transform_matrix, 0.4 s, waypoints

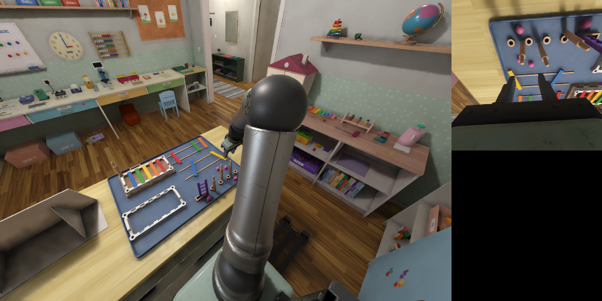R 413 -310 191, 28 1 -96, 0 100 0, 43. Base. Camera -6 94 733, 55 -50 -67, -67 -74 0
matrix: -0.959 -0.005 0.282 0.413 -0.003 1.000 0.006 -0.310 -0.282 0.005 -0.959 0.191; gripper: 0.043
base: 0.000 0.000 0.000

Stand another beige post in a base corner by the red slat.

matrix: -0.962 -0.004 0.273 0.406 -0.003 1.000 0.003 -0.318 -0.273 0.002 -0.962 0.121
